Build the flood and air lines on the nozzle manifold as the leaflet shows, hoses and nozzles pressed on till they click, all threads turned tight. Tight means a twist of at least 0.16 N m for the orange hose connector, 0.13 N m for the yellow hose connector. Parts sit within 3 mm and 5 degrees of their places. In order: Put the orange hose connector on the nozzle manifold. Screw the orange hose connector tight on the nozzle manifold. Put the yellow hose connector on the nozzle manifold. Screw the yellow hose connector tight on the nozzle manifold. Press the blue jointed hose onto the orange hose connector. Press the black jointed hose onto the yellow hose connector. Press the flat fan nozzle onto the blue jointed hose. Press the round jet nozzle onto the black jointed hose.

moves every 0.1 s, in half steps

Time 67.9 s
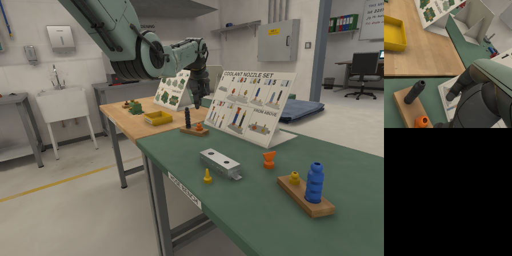C520 R504556481500600500519500598029t520523649i519589650m508553590r487548580e471503371

R499522502
R498544504
R496564503
R498576504
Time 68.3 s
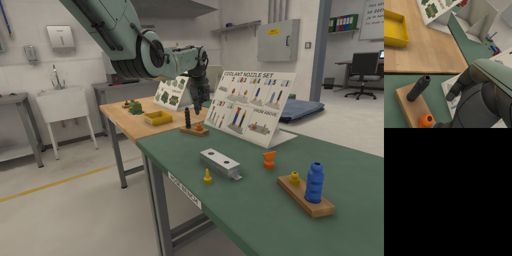C520 R504565482500600499519501598029t520523649i519589650m508553590r487548580e471502372

R499578502503500499500
R500570500
R501554498
R500534500
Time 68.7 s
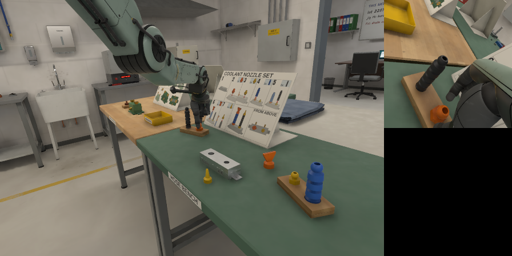C520 R504579482500600500519500598029t520523649i519589650m508553590r487548580e472499375

R500522500
R500514500
hold
R500502500
